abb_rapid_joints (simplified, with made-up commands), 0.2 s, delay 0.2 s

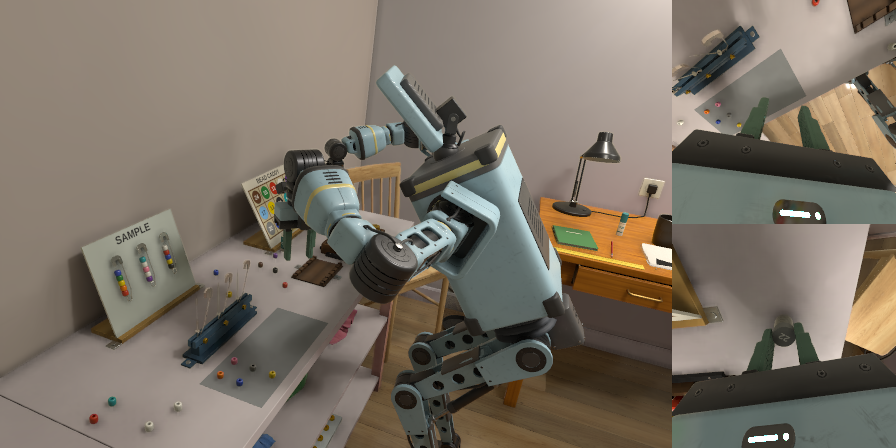R joints -37 137 60 88 105 -74 32, 583 -294 42, 0 -1 -100, 13 -99 1, 28. L joints 144 84 -86 121 -75 109 -5, 381 420 180, 0 0 -100, -70 -71 0, 42. Torso joints 301. Base. Camera -43 1348 677, 32 -87 -38, -92 -37 8
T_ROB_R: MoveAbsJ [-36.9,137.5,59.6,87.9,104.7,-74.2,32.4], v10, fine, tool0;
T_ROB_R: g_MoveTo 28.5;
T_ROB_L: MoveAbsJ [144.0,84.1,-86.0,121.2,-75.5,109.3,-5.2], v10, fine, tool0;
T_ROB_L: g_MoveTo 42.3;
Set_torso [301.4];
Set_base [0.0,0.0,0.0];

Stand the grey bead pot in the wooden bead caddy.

T_ROB_R: MoveAbsJ [-32.7,136.3,63.3,89.1,106.4,-80.7,14.0], v200, fine, tool0;
T_ROB_R: g_MoveTo 18.5;
T_ROB_L: MoveAbsJ [144.1,84.1,-85.9,121.2,-75.4,109.4,-5.2], v10, fine, tool0;
Set_torso [300.5];
